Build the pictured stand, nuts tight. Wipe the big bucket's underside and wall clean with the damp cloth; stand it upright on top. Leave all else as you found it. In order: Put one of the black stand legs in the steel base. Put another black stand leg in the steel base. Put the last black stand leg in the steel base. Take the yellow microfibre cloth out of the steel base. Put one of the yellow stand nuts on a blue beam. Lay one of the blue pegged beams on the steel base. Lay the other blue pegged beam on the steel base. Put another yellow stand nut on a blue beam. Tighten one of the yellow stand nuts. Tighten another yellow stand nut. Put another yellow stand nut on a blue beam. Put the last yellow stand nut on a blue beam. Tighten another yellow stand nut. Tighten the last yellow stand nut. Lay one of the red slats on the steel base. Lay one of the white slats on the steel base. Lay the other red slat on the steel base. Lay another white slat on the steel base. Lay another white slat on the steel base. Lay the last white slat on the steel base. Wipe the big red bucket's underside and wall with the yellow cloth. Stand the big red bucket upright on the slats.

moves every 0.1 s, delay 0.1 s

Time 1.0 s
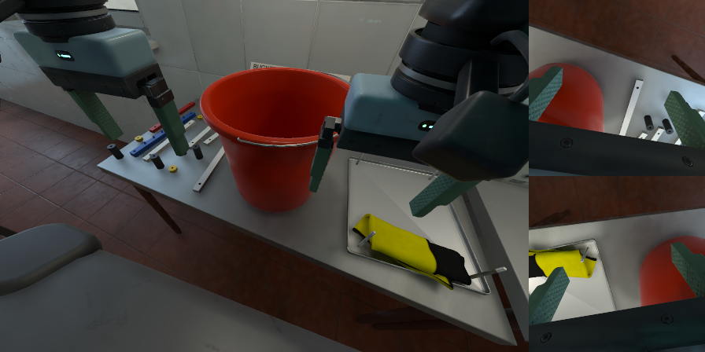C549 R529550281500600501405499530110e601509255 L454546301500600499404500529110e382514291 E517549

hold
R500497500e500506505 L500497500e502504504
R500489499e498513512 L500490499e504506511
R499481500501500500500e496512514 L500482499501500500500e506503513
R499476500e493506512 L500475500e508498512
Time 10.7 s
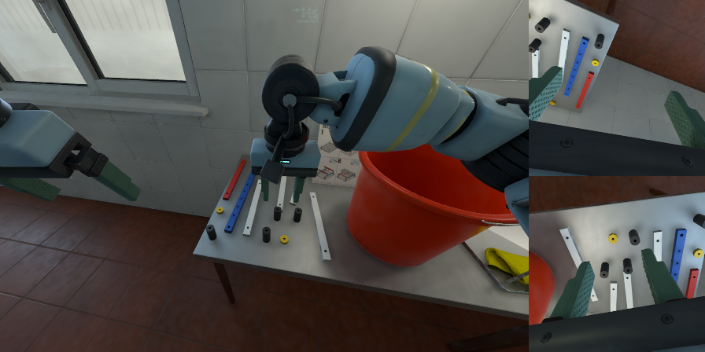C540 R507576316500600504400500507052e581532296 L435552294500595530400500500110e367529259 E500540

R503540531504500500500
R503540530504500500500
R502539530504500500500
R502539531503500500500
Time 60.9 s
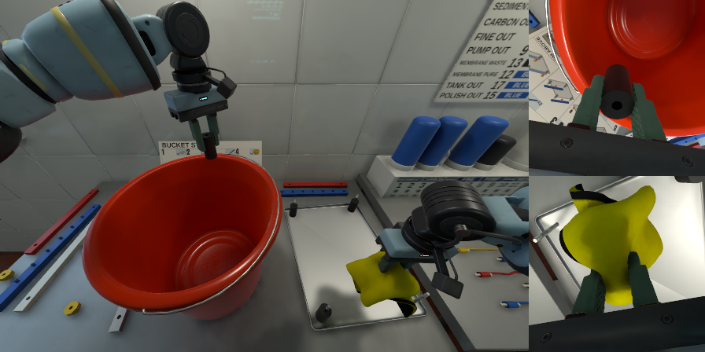C540 R572610294500600501400500504023e637550253 L466561344500600499430499428028e410523292 E500540

R501461500 L550501517500501500500
R500469500 L549501517
R500483500 L541501515
L531500512
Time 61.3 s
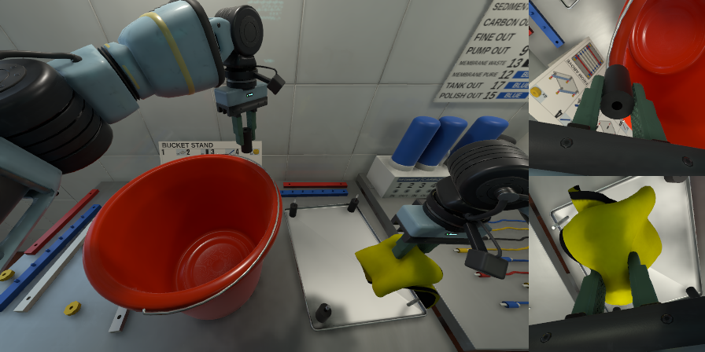C540 R572594294500600501400500504023e637545253 L488561352500600498430499429028e435524297 E500540

L517500507
hold
hold
hold
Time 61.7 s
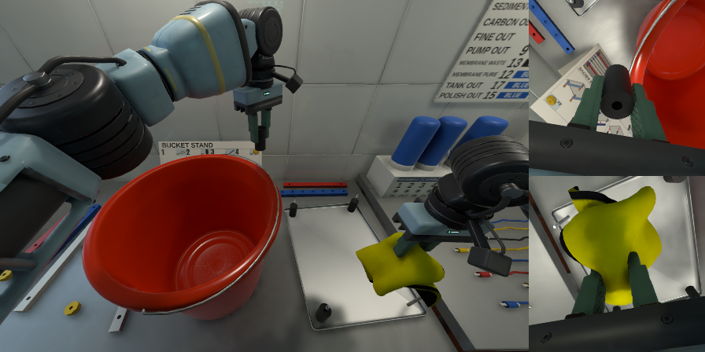C540 R572593294500600501400500504023e637545253 L494561354500600499430499429028e449525296 E500540

hold
hold
R501500500
hold
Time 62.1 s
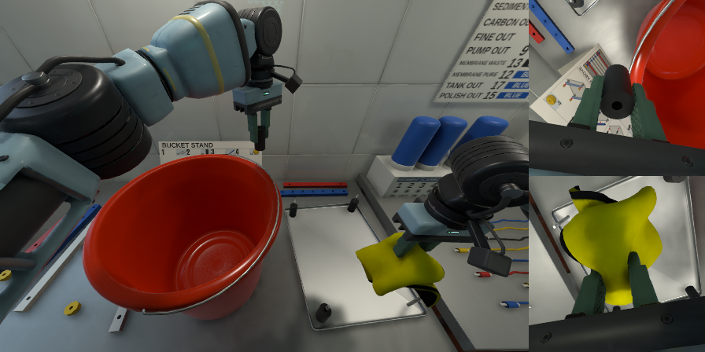C540 R572594294500600501400500504023e637545253 L494561355500600499430499429028e449525296 E500540

hold
hold
hold
hold
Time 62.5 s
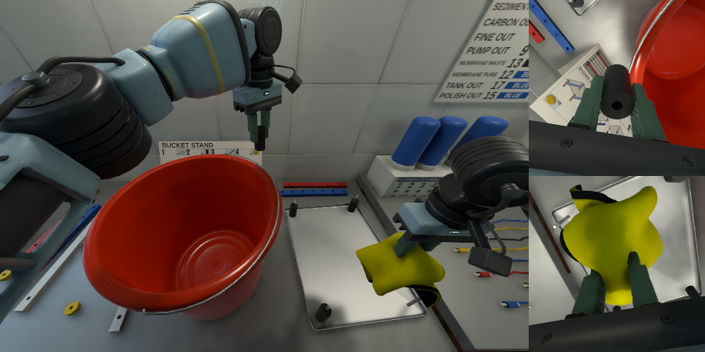C540 R572594294500600501400500504023e637545253 L494561354500600499430499429028e449525296 E500540

hold
B499499496
B497497487
B493495475
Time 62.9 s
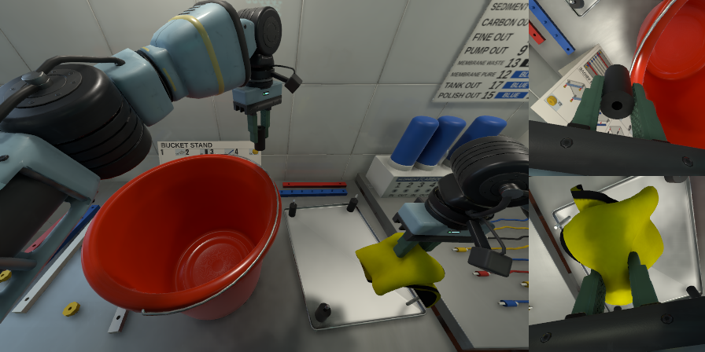C540 R572593294500600501400500504023e637545253 L494561354500600499430499429028e449525295 E500540

B490493464
B487490452
B485488442
B483487436
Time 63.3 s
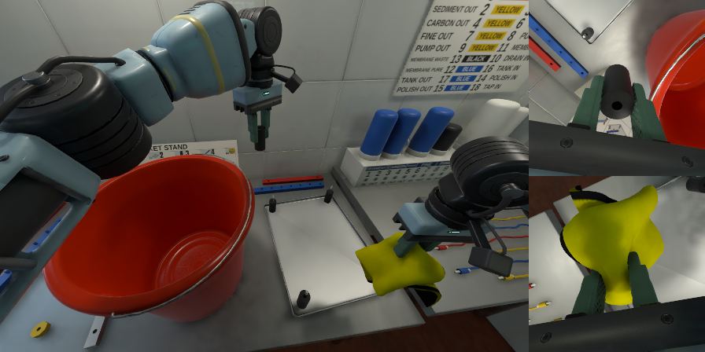C540 R572593294500600501400500503023e635545256 L494561354500600499429499429028e446525295 E500540

B481487430
B479486426
B479486425
B480486426
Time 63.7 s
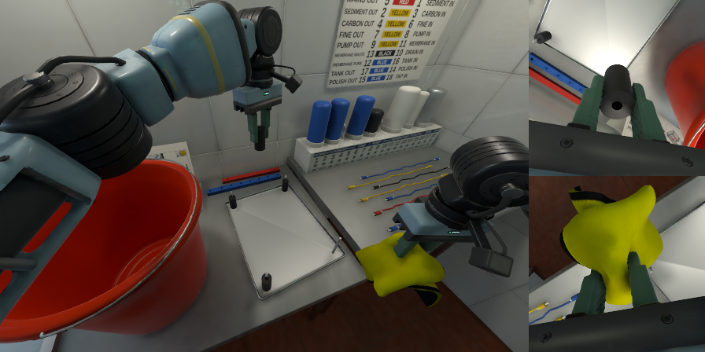C540 R572594294500600501400500503023e635545258 L494561354500600499430499429028e446525295 E500540

B481486429
R499500501499501500500 B482487434
B484489440
B486490449
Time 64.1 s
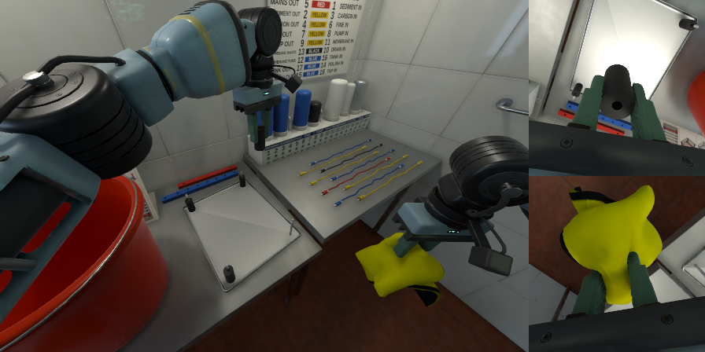C540 R572594294500600500400500502023e635545257 L494561354500600499430499429028e446525295 E500540

R499499500500502500500 B489492459
L499500501 B493494471
B496497483
R499500502
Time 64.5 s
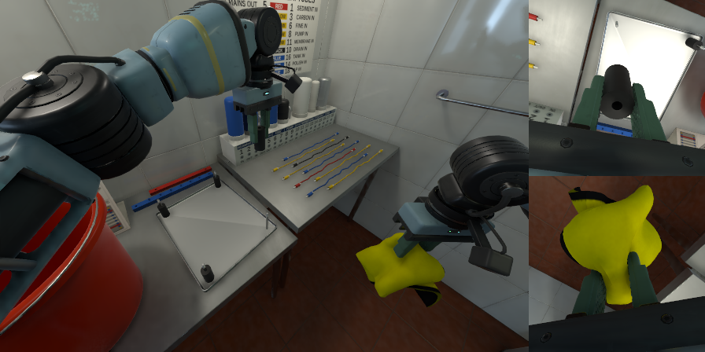C540 R572593294499600501400499503023e636545254 L494561355500600499430499429028e448525296 E500540

hold
hold
hold
hold
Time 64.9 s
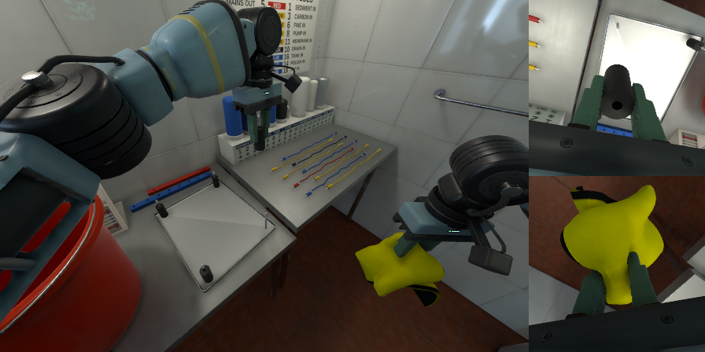C540 R572593294500600500400500503023e637545253 L494561355500600499430499429028e449525296 E500540

hold
hold
hold
hold
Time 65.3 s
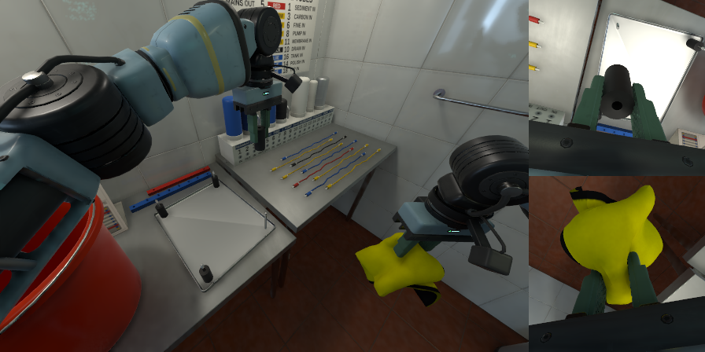C540 R572593294500600500400500503023e637545253 L494561355500600499430499429028e449525296 E500540

hold
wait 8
L500518500
L500537500
L500548500
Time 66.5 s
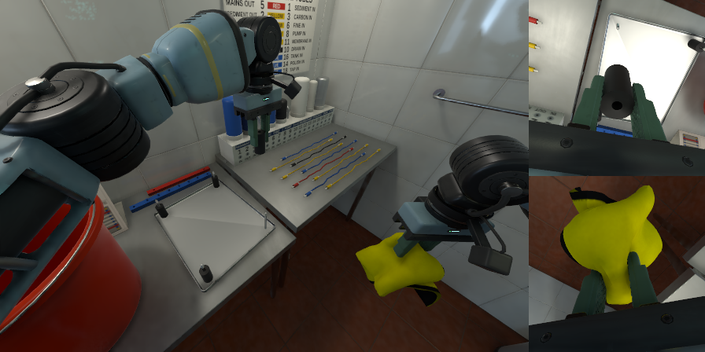C540 R572593294500600500400500503023e637545253 L494567355500600499430499429028e447526297 E500540

L501550500
L502552499e488525505
L502552499e492523504
L501551499e494524503
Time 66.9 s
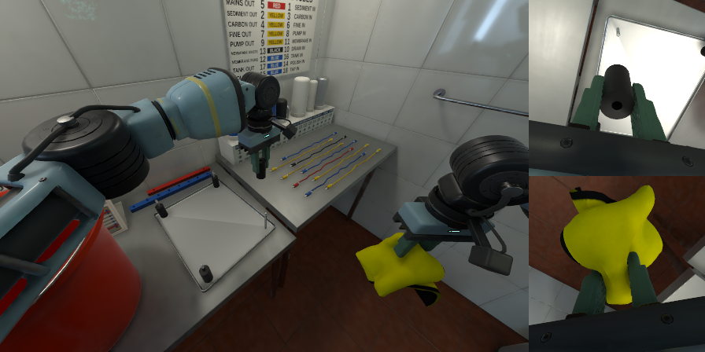C540 R572593294500600500400500503023e637545253 L495586354500600499429499429028e441537300 E500540

L500551499e495526502
L500551500e498526501
L501550500e501526500
L502543499e503523499
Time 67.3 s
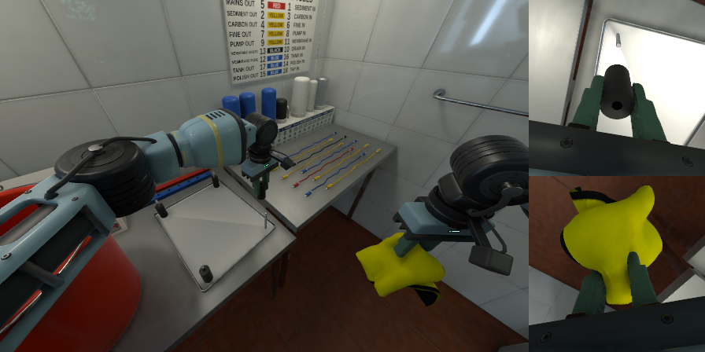C540 R572593294500600500400500503023e637545253 L495612354500600499429499429028e440548301 E500540

L501532500e502517498
L500517500
hold
L500499501
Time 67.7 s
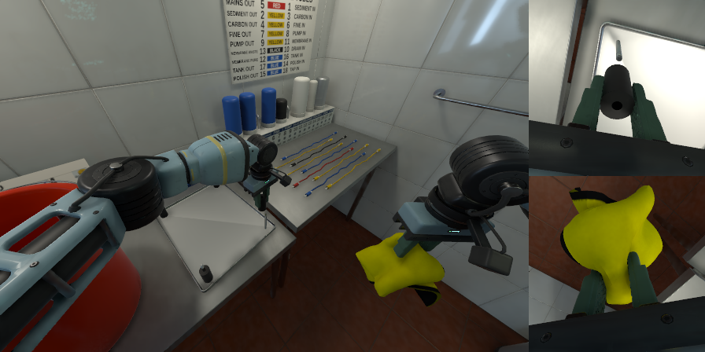C540 R572593294500600500400500503023e637545253 L495624353500600499429499429028e441557301 E500540

hold
hold
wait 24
L506502494501500500500
L511504489
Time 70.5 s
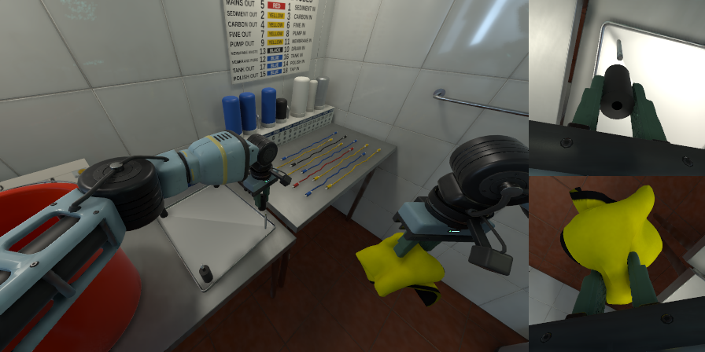C540 R572593294500600500400500503023e637545253 L495624354500600499429499429028e441556301 E500540

L509506491
L504509496
L501511499
L500510500
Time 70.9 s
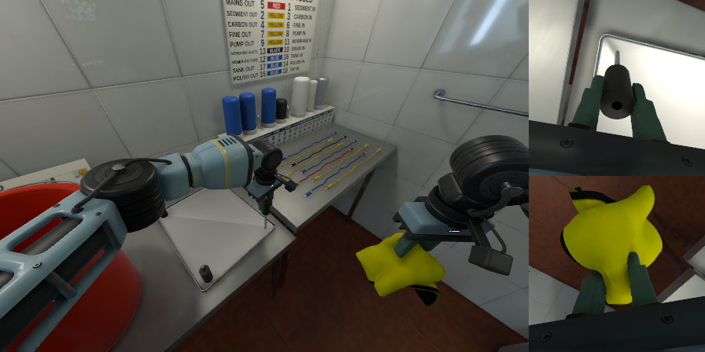C540 R572593294500600500400500503023e637545253 L498626350500600500429500429028e442558301 E500540

L500506500
hold
hold
hold
R514500497 L500517500
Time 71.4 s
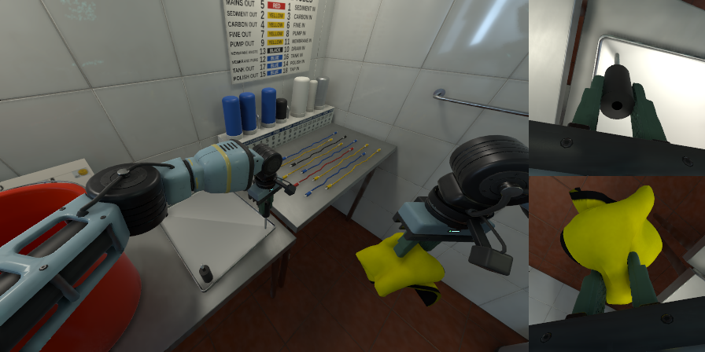C540 R572593294500600500400500503023e637545253 L498629350500600500429500429028e442560300 E500540

R528500493 L500534500
R537500491 L501542499
R538499491 L501539500e511519494
R533500492 L500532500
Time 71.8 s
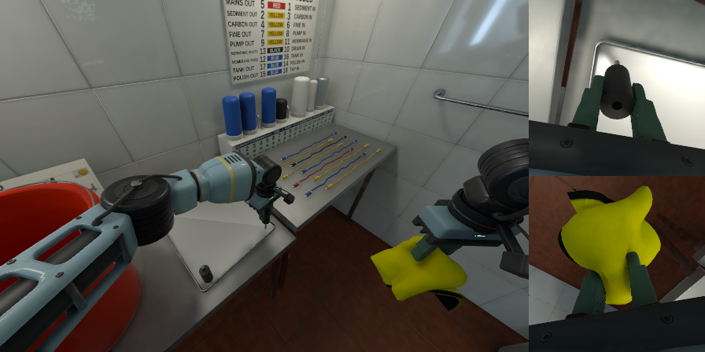C540 R582593292499600501400499503023e641547242 L498641350500600500429500429028e445567299 E500540

R524500494 L500521500
R514500497 L500511500
L500503500501500500516
hold
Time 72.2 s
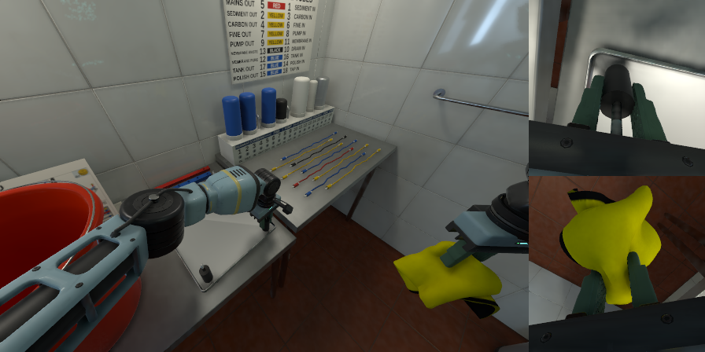C540 R593593289499600501400499503023e644549232 L498651350500600500429500429028e449572297 E500540

hold
hold
L500496500
L500479500
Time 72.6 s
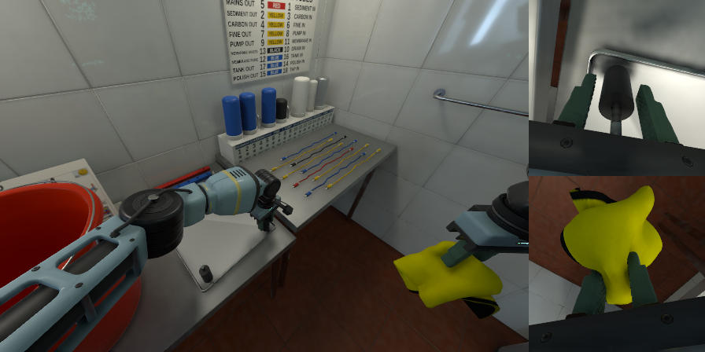C540 R593593289500600500400500503023e644548231 L499652350500600501429500429044e448572297 E500540

L500461501500500500508
L500450500
L500447499e488468506
L500445500499500500500e491467504
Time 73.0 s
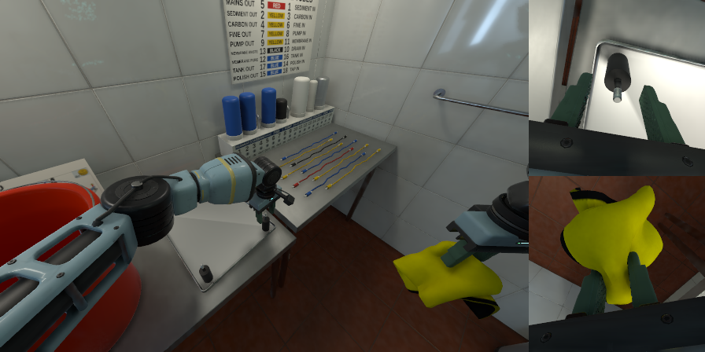C540 R593593289500600500400500503023e644548232 L499637350500600501429500429052e443564299 E500540

L500446500e494470502
L500445500e495471500
L499445500e497470499
L500446499
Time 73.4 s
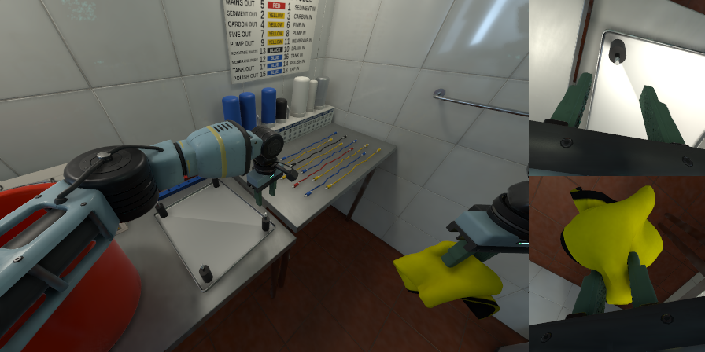C540 R593593289500600500400500503023e644548232 L498612350500600501429500429052e440550301 E500540

L500446499
L500445499
L500445500
L500446500e509473493
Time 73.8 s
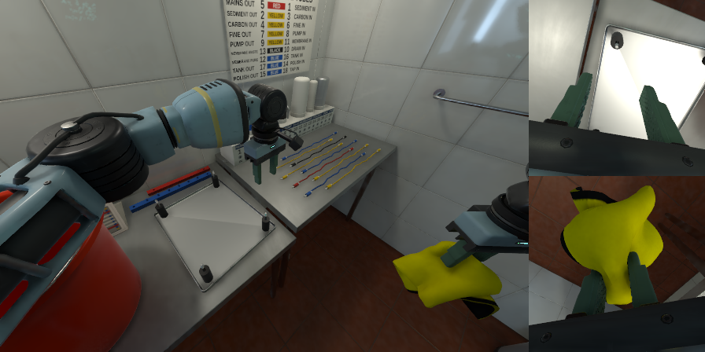C540 R593594289500600500400500503023e644549232 L498588350500600500429500429052e440538300 E500540

L500448500e513471492
L500454500
L500465500
L500481500
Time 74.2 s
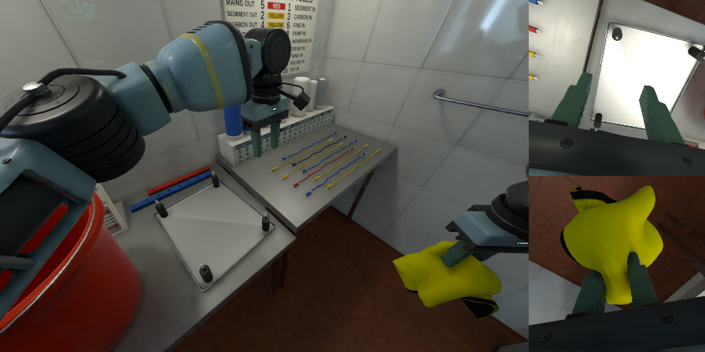C540 R593594289500600500400500503023e644549232 L498566351500600500429500429052e445527297 E500540

L500494500
hold
hold
hold
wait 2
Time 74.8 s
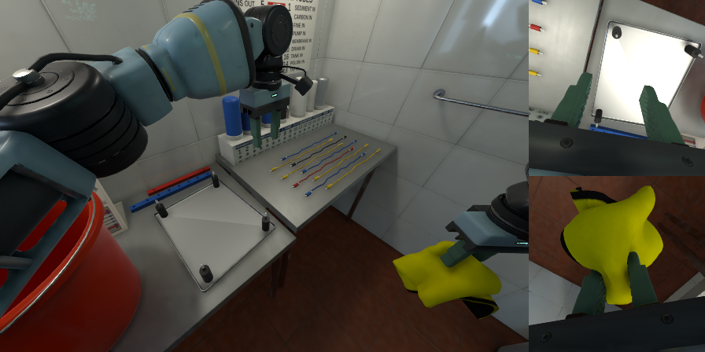C540 R593594289500600500400500503023e644549232 L498561350500600500429500429052e448524296 E500540

R499499500
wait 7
B499502503
B497505506
R499500500 B495509509
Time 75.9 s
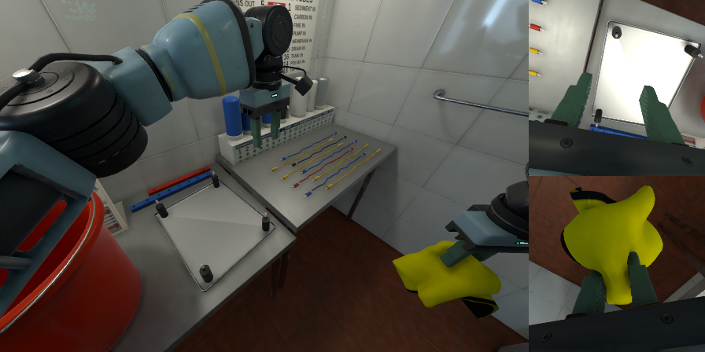C540 R593594289500600500400500503023e643548232 L498561350500600500429500429052e447524296 E500540

B494512513
B492514516
B490517520
B488519523
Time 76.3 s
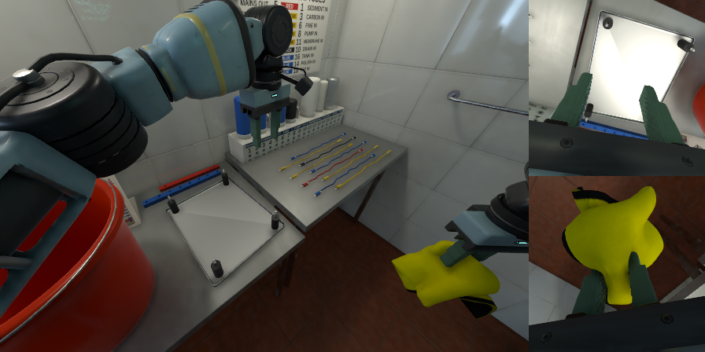C540 R593594289500600500400500504023e644548232 L498561350500600500429500429052e448524296 E500540

B487522526
B485525528
B484527531
R499499500500499500500 B483529534
